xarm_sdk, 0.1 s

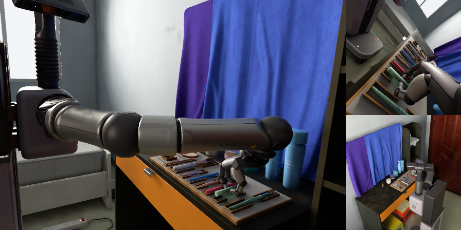R 411 -467 773, 0 0 -100, 7 100 0, 3, tips 15 27 90, 15 48 91, 6 37 54, -8 36 48. Base. Camera 6 -849 1061, 51 84 -18, 86 -51 3
arm.set_servo_cartesian([410.9, -466.7, 773.4, 179.9, 0.0, 176.0])
arm.set_gripper_position(30)
arm.move_thumb(14.7, 27.1, 90.0)
arm.move_index(15.5, 47.6, 91.0)
arm.move_middle(5.7, 37.5, 53.8)
arm.move_ring(-8.3, 36.1, 47.9)
base.move(0.0, 0.0, 0.0)

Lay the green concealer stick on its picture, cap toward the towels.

arm.set_servo_cartesian([411.4, -466.2, 771.5, 179.9, 0.0, 176.5])
arm.set_gripper_position(0)
arm.move_thumb(15.0, 30.9, 88.3)
arm.move_index(16.1, 43.6, 89.1)
arm.move_middle(5.7, 37.5, 53.7)
arm.move_ring(-8.3, 36.1, 47.8)
